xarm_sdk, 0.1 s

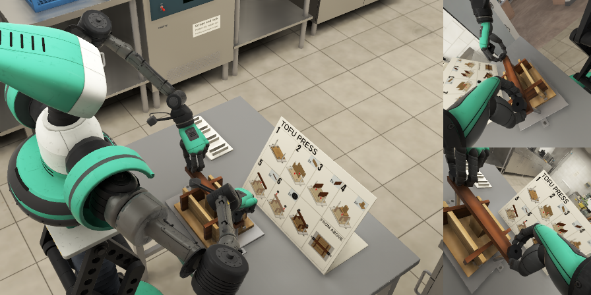R 372 -192 153, -1 0 -100, 93 38 0, 29, tips 15 25 124, 24 69 125, 7 70 125, -10 43 56, -22 41 51. L 371 59 152, 0 0 -100, 0 100 0, 29, tips 16 -25 124, 24 -68 126, 7 -69 125, -10 -43 56, -22 -42 51. Base. Camera -219 -974 1409, 40 59 -70, 83 -56 1
right.set_servo_cartesian([371.5, -191.8, 153.2, -179.8, -0.3, 112.1])
right.set_gripper_position(260)
right.move_thumb(14.7, 24.8, 124.0)
right.move_index(24.5, 68.8, 125.4)
right.move_middle(6.6, 69.5, 125.1)
right.move_ring(-10.0, 43.1, 55.8)
right.move_little(-21.8, 41.4, 50.6)
left.set_servo_cartesian([370.9, 59.0, 151.7, 179.7, -0.1, 179.9])
left.set_gripper_position(255)
left.move_thumb(16.0, -24.7, 124.2)
left.move_index(24.1, -68.1, 125.6)
left.move_middle(6.7, -68.8, 125.1)
left.move_ring(-10.1, -43.2, 55.8)
left.move_little(-21.9, -41.6, 51.1)
base.move(0.0, 0.0, 0.0)

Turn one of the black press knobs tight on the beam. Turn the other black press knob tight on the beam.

right.set_servo_cartesian([371.2, -191.1, 153.8, -179.8, -0.3, 101.1])
right.set_gripper_position(126)
right.move_thumb(17.7, 38.8, 120.5)
right.move_index(22.8, 59.1, 122.7)
right.move_middle(6.5, 63.2, 123.4)
right.move_ring(-10.0, 42.6, 55.8)
right.move_little(-21.4, 41.4, 50.6)
left.set_servo_cartesian([371.4, 59.6, 152.4, 179.7, -0.2, 168.9])
left.set_gripper_position(122)
left.move_thumb(16.1, -42.3, 119.0)
left.move_index(22.6, -57.6, 122.9)
left.move_middle(6.4, -58.6, 121.3)
left.move_ring(-10.4, -42.6, 55.9)
left.move_little(-21.2, -40.8, 52.0)
base.move(-0.1, 0.1, 0.0)
